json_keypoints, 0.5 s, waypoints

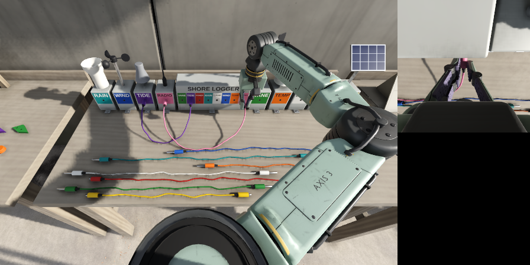R 794 -193 75, 8 0 -100, 0 -100 0, 14. Base. Head 0 50. Camera 231 0 564, 64 0 -77, 0 -100 0
{"arm": {"points": [784.2, -192.8, 194.8, 794.1, -176.5, 75.2, 794.0, -210.1, 75.3]}, "base": [0.0, 0.0, 0.000], "head": [-0.002, 0.880]}

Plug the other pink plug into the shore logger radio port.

{"arm": {"points": [795.5, -192.9, 192.6, 811.2, -183.4, 73.6, 811.2, -203.4, 73.7]}, "base": [0.3, 0.2, 0.000]}
